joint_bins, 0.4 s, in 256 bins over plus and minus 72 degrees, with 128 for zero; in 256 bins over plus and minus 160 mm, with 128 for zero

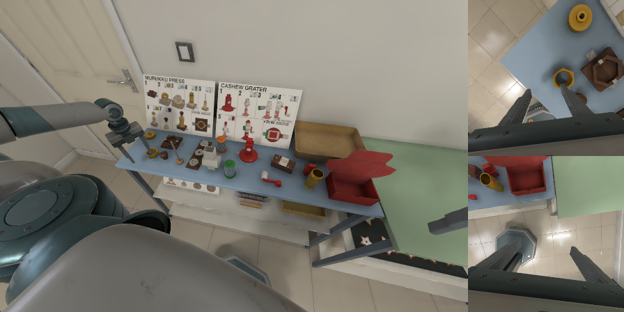R joints 88 72 -67 131 -76 106 -118, 416 -369 281, 0 0 -100, 0 -100 0, 128. L joints 84 101 -104 104 86 -69 77, 337 678 51, 0 0 -100, 96 -29 0, 76. Torso joints 738. Base. Head 29 50. Camera 121 38 639, 56 31 -77, 48 -88 0

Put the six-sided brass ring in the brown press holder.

128 128 128 128 128 128 128 255 129 119 134 120 131 122 127 151 128 128 128 128 128 128
